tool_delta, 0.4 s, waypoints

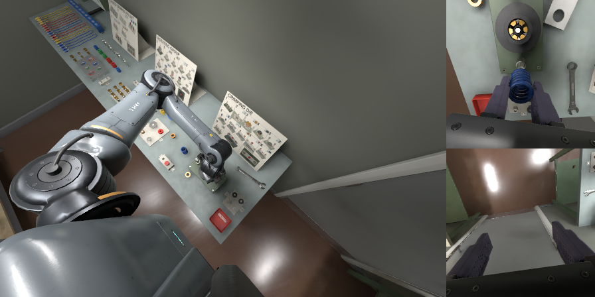R 495 320 -273, 0 100 0, -71 0 71, 94. L -40 753 137, 0 100 0, 87 0 50, 34. Base. Head 45 69. Camera 931, 0 93 36, 100 0 0

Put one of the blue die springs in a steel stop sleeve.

R500500500 L499501554500500500497 B500500500 E499500
